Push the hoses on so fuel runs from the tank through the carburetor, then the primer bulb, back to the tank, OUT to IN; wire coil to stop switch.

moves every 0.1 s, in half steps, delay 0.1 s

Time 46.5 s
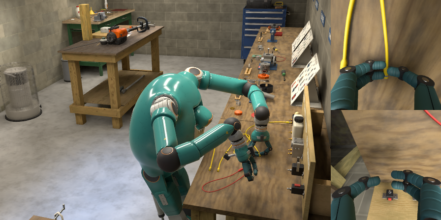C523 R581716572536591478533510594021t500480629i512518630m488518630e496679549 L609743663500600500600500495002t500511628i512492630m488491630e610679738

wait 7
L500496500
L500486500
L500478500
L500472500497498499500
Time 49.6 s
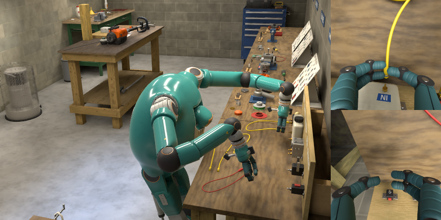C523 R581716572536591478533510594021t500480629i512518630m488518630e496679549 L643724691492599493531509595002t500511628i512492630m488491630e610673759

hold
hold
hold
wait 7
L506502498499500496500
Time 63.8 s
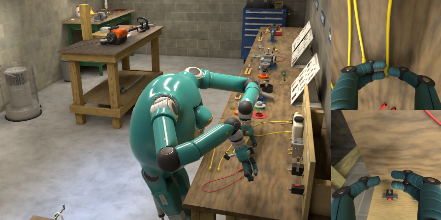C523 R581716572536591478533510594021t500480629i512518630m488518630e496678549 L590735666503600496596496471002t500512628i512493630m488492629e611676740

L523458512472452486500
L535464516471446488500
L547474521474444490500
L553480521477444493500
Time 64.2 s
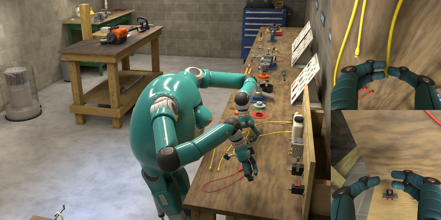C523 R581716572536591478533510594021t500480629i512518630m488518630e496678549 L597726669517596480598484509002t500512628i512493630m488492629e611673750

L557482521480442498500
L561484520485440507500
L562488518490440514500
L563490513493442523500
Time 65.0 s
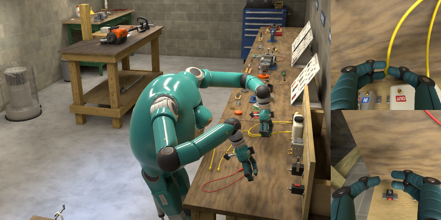C523 R581716572536591478533510594021t500480629i512518630m488518630e496678549 L623721674511598482557509582002t500512628i512493630m488492629e609674760

L549506495498462539500
L542506493498476528500
L537508490499488517500
L530508490
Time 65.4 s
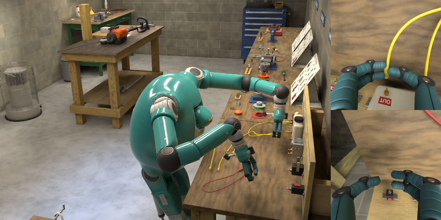C523 R581716572536591478533510594021t500480629i512518630m488518630e496679549 L633723673490598481532521593002t500512628i512493630m488492629e610676753

L523506493
L513504496e502492493
hold
hold
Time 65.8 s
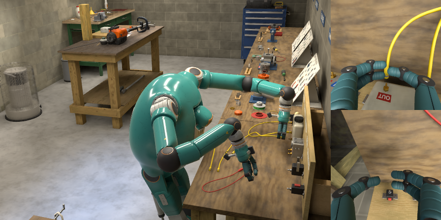C523 R581716572536591478533510594021t500480629i512518630m488518630e496679549 L637724671489598481530521593002t500512628i512493630m488492629e611675749

hold
hold
L504500501499498496500
L510500499498498492500
L511500496497500490500
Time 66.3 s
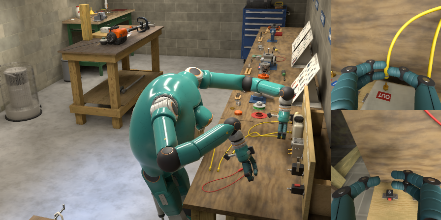C523 R581716572536591478533510594021t500480629i512518630m488518630e496679549 L638724672491598480530521593002t500512628i512493630m488492629e611675750

L511502496497500490500
L510502497
L510502497
L509502495
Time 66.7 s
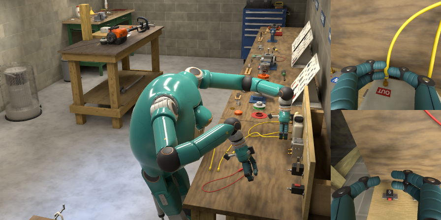C523 R581716572536591478533510594021t500480629i512518630m488518630e496679549 L640724671496598479531521593002t500512628i512493630m488492629e611675751

L507504496
L506504498
L506502498
hold
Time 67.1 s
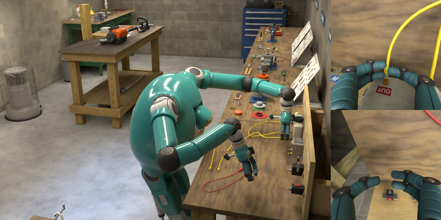C523 R581716572536591478533510594021t500480629i512518630m488518630e496679549 L642725670496598479531521593002t500512628i512493630m488492629e611675749

L506500498
L508500498
L508500498
L510500497
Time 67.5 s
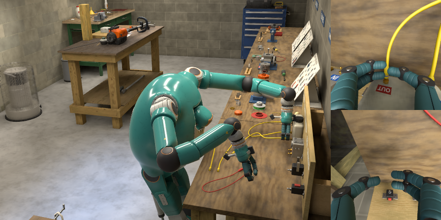C523 R581716572536591478533510594021t500480629i512518630m488518630e496679549 L643725670496598479531521593002t500512628i512493631m488492629e611675748

L513500496
L515500495
L515500495
L517500494
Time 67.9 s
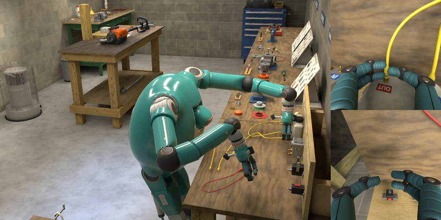C523 R581716572536591478533510594021t500480629i512518630m488518630e496679549 L643725670495598479531521593002t500512628i512493631m488492629e611675747

L519498494
L517500494
L517500494
hold
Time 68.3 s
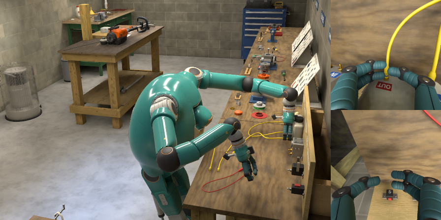C523 R581716572536591478533510594021t500480629i512518630m488518630e496679549 L644725669495598479531521593002t500512628i512493631m488492629e611675746

hold
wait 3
L511500496
L508500498
L504500499
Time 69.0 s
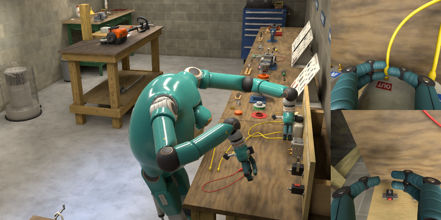C523 R580716572536591478533510594021t500480629i512518630m488518630e496679549 L645725669496598479531521593002t500512628i512493631m488492629e611675746

L500500500
hold
hold
hold
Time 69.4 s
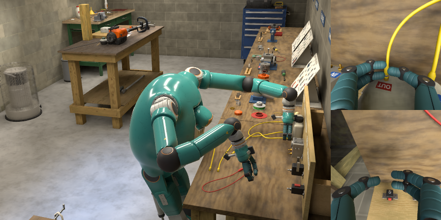C523 R581716572536591478533510594021t500480629i512518630m488518630e496679549 L644725669496598479531521593002t500512628i512493631m488492629e611675747

Lt500488493i500512493m500511495
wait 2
Lt500489494i500509494m500509495
Lt500496497i500501497m500501498
Lt500505501i500492499m500493500
Lt500508502i500489500m500490501
Lt500508502i500489500m500490501
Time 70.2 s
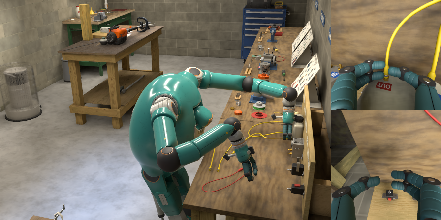C523 R581716572536591478533510594021t500480629i512518630m488518630e496679549 L644725669496598479531521593008t500514628i512489630m488488630e611675747

Li500494501m500495501
Lt500501500i500498500
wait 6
L503500501
hold
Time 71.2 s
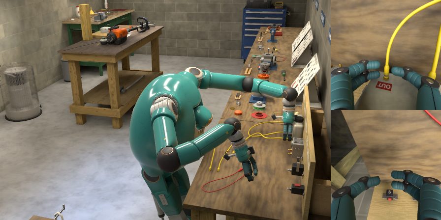C523 R581716572536591478533510594021t500480629i512518630m488518630e496679549 L644725669496598479531521593021t500520630i512482631m488481631e611675747

hold
hold
L499488503
L494476508
L475466514499502496500
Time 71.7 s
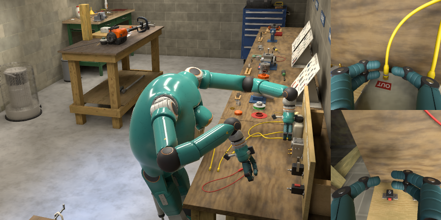C523 R581716572536591478533510594021t500480629i512518630m488518630e496679549 L645724670496598479531521593021t500520630i512482631m488481631e611675747

L456466520499508490500
L446476522502522474500
L442488517502534461500
L439498511504542459500
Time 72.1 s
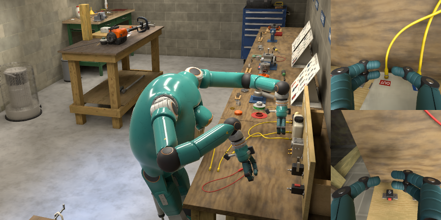C523 R581716572536591478533510594021t500480629i512518630m488518630e496679549 L637717674505598479541518590021t500520630i512482631m488481631e610672756

L437500506506546460500
L434502503507548462500
L432504499507550464500
L429508496509552470500
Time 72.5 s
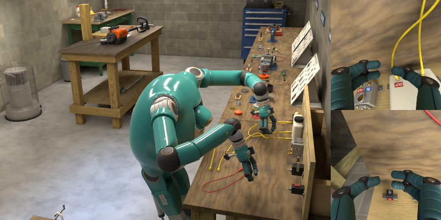C523 R581716572536591478533510594021t500480629i512518630m488518630e496679549 L624717675527593476571497571021t500520630i512482631m488481631e609671764

L429508494511554475500e501492497
L425508490513556481500e505488488
L425508489517558488500
L429510489522558497500
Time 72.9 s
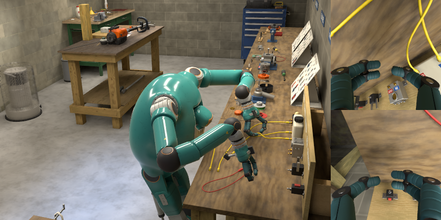C523 R581716572536591478533510594021t500480629i512518630m488518630e496679549 L608718674535589470590477536021t500520630i512482631m488481631e609670763

L433510488524556503500
L437516489528554508500
L442522489530552514500
L450528489533548517500
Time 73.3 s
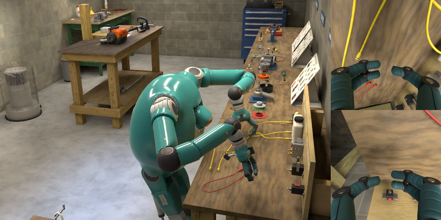C523 R581716572536591478533510594021t500480629i512518630m488518630e496679549 L592721672523594474596474490021t500520630i512482631m488481631e611668755

L455532489533546519500
L463534491531544517500
L468534493526538515500
L475528495516524510500
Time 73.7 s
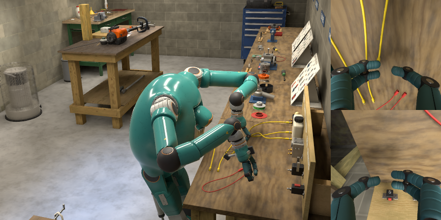C523 R581716572536591478533510594021t500480629i512518630m488518630e496679549 L582728670504600493588493452021t500520630i512482631m488481631e612669742

L482522497505512503500
L491512499
L497504499
hold
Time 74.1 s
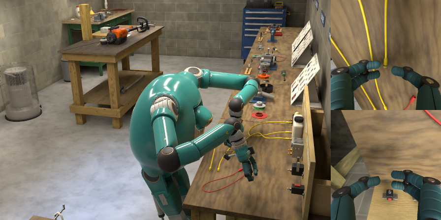C523 R581716572536591478533510594021t500480629i512518630m488518630e496679549 L578733670500600500581500442021t500520630i512482631m488481631e612671737

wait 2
L501510502
L501520504
L501530504
L503536501
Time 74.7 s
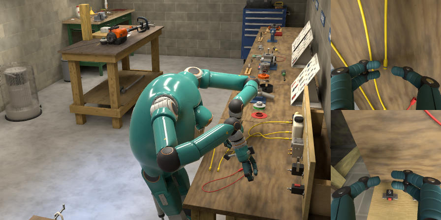C523 R581716572536591478533510594021t500480629i512518630m488518630e496679549 L578735670500600500581500442021t500520630i512482631m488481631e611673737

L503530501
L500522500
L500516500
L500514500
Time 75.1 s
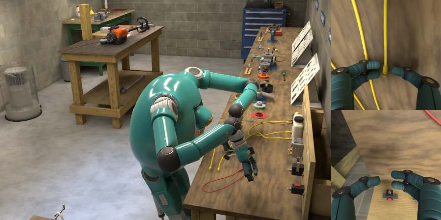C523 R581716572536591478533510594021t500480629i512518630m488518630e496679549 L578742670500600500581500442021t500520630i512482631m488481631e611676738

hold
hold
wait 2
Li500500501m500501501
hold
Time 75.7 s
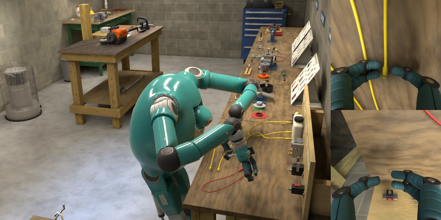C523 R581716572536591478533510594021t500480629i512518630m488518630e496679549 L578742670500600500581500442021t500520629i512482630m488481630e611677738

hold
Lt500495500i500505500m500505500
L500506500
hold
L502504499t500497500i500505500m500505500
Lt500498501
